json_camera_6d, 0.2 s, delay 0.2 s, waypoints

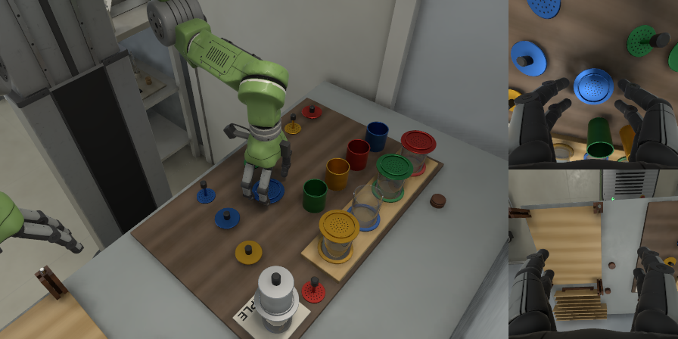R -323 142 558, 5 68 73, 70 -55 46, 126, tips 18 -74 147, 18 74 147, -18 74 147, -18 -74 147. L 30 29 871, 5 68 73, 46 -66 59, 71, tips 19 43 147, 18 -43 147, -18 -43 147, -18 44 147. Base. Camera 702, -5 -68 -73
{"right": {"position": [-0.323, 0.142, 0.558], "rotation": [-0.716, -0.485, 0.501, 0.696, -0.549, 0.463], "gripper": 0.126, "thumb": [0.018, -0.074, 0.147], "index": [0.018, 0.074, 0.147], "middle": [-0.018, 0.074, 0.147], "ring": [-0.018, -0.074, 0.147]}, "left": {"position": [0.030, 0.029, 0.871], "rotation": [-0.885, -0.306, 0.351, 0.462, -0.665, 0.587], "gripper": 0.071, "thumb": [0.019, 0.043, 0.147], "index": [0.018, -0.043, 0.147], "middle": [-0.018, -0.043, 0.147], "ring": [-0.018, 0.044, 0.147]}, "base": [0.000, 0.000, 0.000]}

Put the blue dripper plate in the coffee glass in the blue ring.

{"right": {"position": [-0.323, 0.143, 0.557], "rotation": [-0.717, -0.485, 0.501, 0.696, -0.549, 0.463], "gripper": 0.126, "thumb": [0.018, -0.074, 0.147], "index": [0.018, 0.074, 0.147], "middle": [-0.018, 0.074, 0.147], "ring": [-0.018, -0.074, 0.147]}, "left": {"position": [0.031, 0.044, 0.887], "rotation": [-0.886, -0.304, 0.350, 0.461, -0.663, 0.590], "gripper": 0.060, "thumb": [0.019, 0.037, 0.147], "index": [0.018, -0.037, 0.147], "middle": [-0.018, -0.037, 0.147], "ring": [-0.018, 0.037, 0.147]}, "base": [-0.001, 0.001, 0.000]}
